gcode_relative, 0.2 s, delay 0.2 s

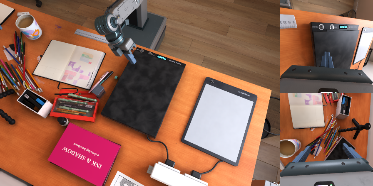R 720 -247 948, 19 25 -95, 97 9 22, 110. L 534 305 810, 6 49 -87, 10 86 50, 0. Camera 969 563 1622, -34 -19 -92, -40 92 -4

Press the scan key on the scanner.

T1 G91 G1 X0.1 Y-0.2 Z0.0
T2 G91 G1 X-25.2 Y9.4 Z1.4 A-0.8 B0.1 C-0.5 S0.0
